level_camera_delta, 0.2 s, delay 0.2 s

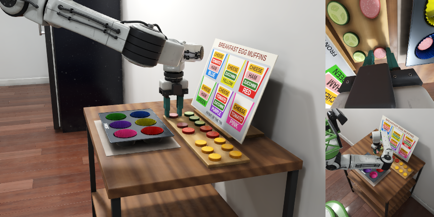R 39 414 1240, 0 100 0, -96 0 -29, 37. Base. Camera 442, 0 31 95, 100 0 0

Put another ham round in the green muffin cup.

R501497500500500500497 B500500500
